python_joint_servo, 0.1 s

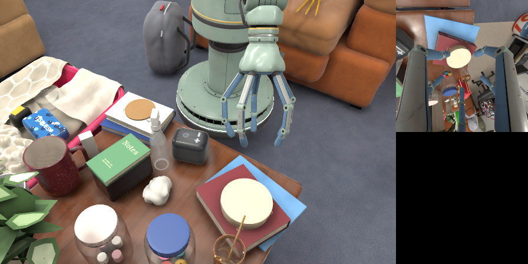R joints 11 20 -1 25 1 -4 1, 641 -111 214, 51 -10 -86, 84 -17 51, 101, tips 0 -56 192, 54 -17 191, 34 46 192, -33 46 192, -54 -18 191. Torso joints 18. Camera 1075 -323 734, -66 12 -74, 18 98 0
arm.servo_j([0.185, 0.357, -0.014, 0.430, 0.026, -0.063, 0.019])
arm.gripper.move(0.101)
arm.move_thumb(0.000, -0.056, 0.192)
arm.move_index(0.054, -0.017, 0.191)
arm.move_middle(0.034, 0.046, 0.192)
arm.move_ring(-0.033, 0.046, 0.192)
arm.move_little(-0.054, -0.018, 0.191)
torso.move(0.018)

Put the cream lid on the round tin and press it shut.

finish()
